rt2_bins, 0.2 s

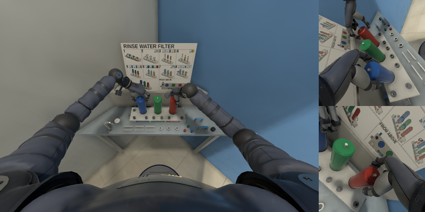R 566 -105 174, 0 -2 -100, 97 24 -1, 64, tips 15 6 125, 24 86 125, 7 86 125, -10 41 60, -22 40 54. L 567 126 175, -1 1 -100, -8 100 1, 65, tips 15 -6 125, 24 -86 125, 6 -86 126, -10 -41 61, -21 -40 55. Base. Head 0 55. Camera 122 0 738, 57 0 -82, 0 -100 0

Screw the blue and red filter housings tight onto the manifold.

0 127 128 128 127 130 206 86 128 129 128 128 128 128 128 128 128 128 128 132 128 128 131 129 128 128 127 127 204 85 128 128 128 128 128 128 128 128 128 128 128 128 128 128 131 128 128 128 128 128
